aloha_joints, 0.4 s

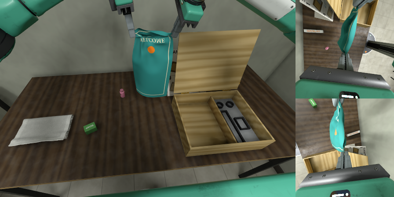R joints 101 40 -71 103 89 -94 -28, 610 -153 483, 37 18 -91, 93 0 37, 2. L joints 105 14 -78 72 108 -104 -26, 620 -3 484, -8 -14 -99, -100 1 8, 2. Torso joints 699. Base. Head -6 49. Camera 134 -9 687, 65 -6 -75, -10 -100 0
[1.837, 0.239, -1.358, 1.259, 1.887, -1.814, -0.453, 0.02, 1.770, 0.704, -1.246, 1.802, 1.561, -1.645, -0.494, 0.02, 0.699, 0.000, 0.000, 0.000, -0.099, 0.848]

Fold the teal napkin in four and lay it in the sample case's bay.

[1.851, 0.237, -1.371, 1.246, 1.898, -1.810, -0.464, 0.04, 1.775, 0.701, -1.245, 1.793, 1.560, -1.649, -0.504, 0.04, 0.699, 0.000, 0.000, 0.000, -0.099, 0.848]
